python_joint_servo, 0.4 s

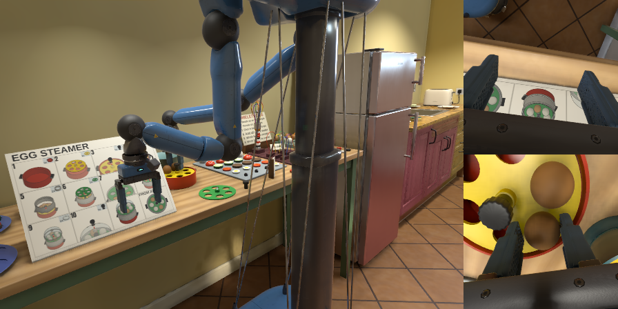R joints -45 44 40 0 -85 102, 502 197 68, 0 -1 -100, 84 54 -1, 44. L joints 82 -6 122 0 -115 -82, 121 513 107, 0 1 -100, 0 100 1, 94. Torso joints 809. Base. Camera -673 791 446, 76 -60 -25, -63 -78 -5
right.servo_j([-0.777, 0.775, 0.696, -0.006, -1.483, 1.784])
right.gripper.move(0.044)
left.servo_j([1.433, -0.113, 2.123, -0.001, -2.005, -1.434])
left.gripper.move(0.094)
torso.move(0.809)
base.move(0.000, 0.000, 0.000)

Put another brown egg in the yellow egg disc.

right.servo_j([-0.776, 0.766, 0.756, -0.005, -1.532, 1.782])
left.servo_j([1.433, -0.114, 2.125, 0.000, -2.005, -1.435])
